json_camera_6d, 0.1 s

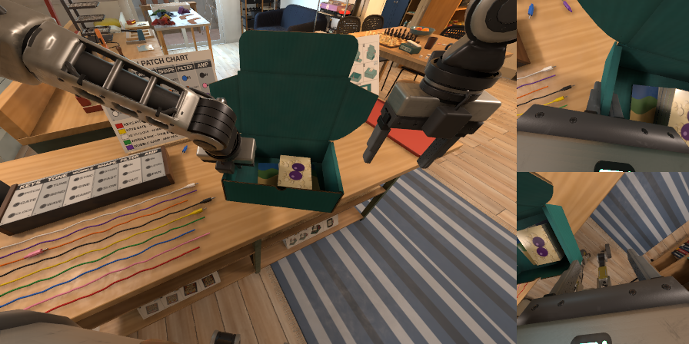R 248 -26 342, 0 67 74, 99 11 -9, 85. L -57 -22 488, 6 23 97, 99 10 -8, 9. Base. Head 8 48. Camera 516, 0 -67 -74
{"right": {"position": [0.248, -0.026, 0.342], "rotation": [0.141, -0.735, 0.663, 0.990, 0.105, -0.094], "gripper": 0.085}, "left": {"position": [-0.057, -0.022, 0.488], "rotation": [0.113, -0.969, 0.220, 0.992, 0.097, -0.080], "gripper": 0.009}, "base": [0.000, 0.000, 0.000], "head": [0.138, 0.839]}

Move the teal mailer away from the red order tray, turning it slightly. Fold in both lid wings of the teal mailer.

{"right": {"position": [0.247, -0.029, 0.344], "rotation": [0.110, -0.739, 0.665, 0.994, 0.082, -0.073], "gripper": 0.085}, "left": {"position": [-0.058, -0.022, 0.495], "rotation": [0.108, -0.970, 0.220, 0.992, 0.090, -0.088], "gripper": 0.000}, "base": [0.000, 0.000, 0.000], "head": [0.138, 0.839]}
